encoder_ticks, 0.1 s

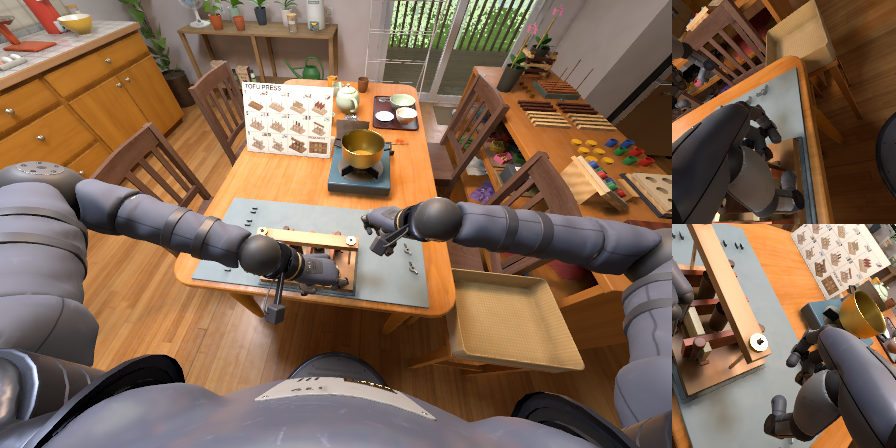R joints 71 46 -88 128 44 -66 54, 436 -71 211, -1 -1 -100, 82 57 -1, 22, tips 17 21 106, 17 73 108, 6 44 74, -10 40 66, -21 39 60. L joints 84 45 -120 134 41 -36 34, 319 53 149, 0 0 -100, -26 97 0, 22, tips 17 -21 106, 17 -73 108, 6 -44 74, -10 -40 66, -22 -40 59. Torso joints 748. Base. Camera 124 6 701, 59 5 -81, 8 -100 0
2856,2567,1045,3509,2545,1301,2666,22,17,21,106,17,73,108,6,44,74,-10,40,66,-21,39,60,3004,2556,684,3569,2511,1637,2435,22,17,-21,106,17,-73,108,6,-44,74,-10,-40,66,-22,-40,59,748,0,0,2048

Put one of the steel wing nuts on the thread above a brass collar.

2855,2566,1045,3509,2543,1301,2667,22,17,21,107,16,74,108,6,44,74,-10,40,66,-21,39,59,3002,2555,685,3568,2510,1637,2436,22,17,-22,106,16,-73,107,6,-43,74,-10,-40,66,-21,-40,59,748,-12,1,1979
